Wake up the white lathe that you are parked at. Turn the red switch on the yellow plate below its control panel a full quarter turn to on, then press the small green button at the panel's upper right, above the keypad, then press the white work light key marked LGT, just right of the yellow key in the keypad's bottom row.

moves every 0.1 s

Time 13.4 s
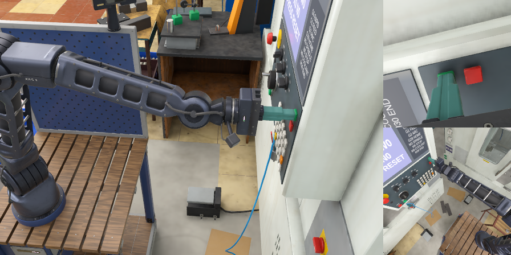C542 R562633409600500491500600500000e382616441

hold
hold
R496500500
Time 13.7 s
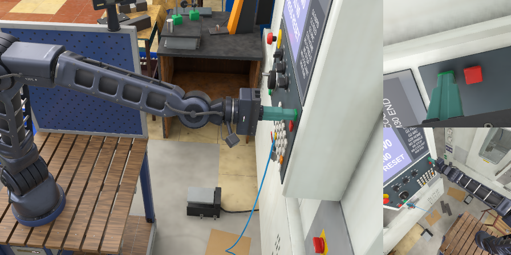C542 R562633409600500491500600500000e382616441

R489501501
R482507505
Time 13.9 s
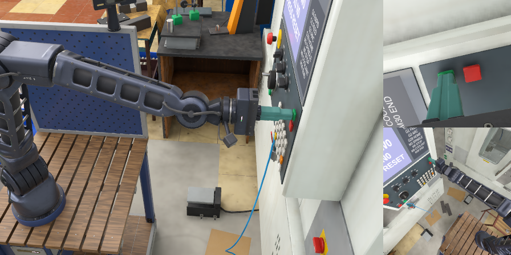C542 R560634409600500491500600500000e381616442

R480516510
R483529518
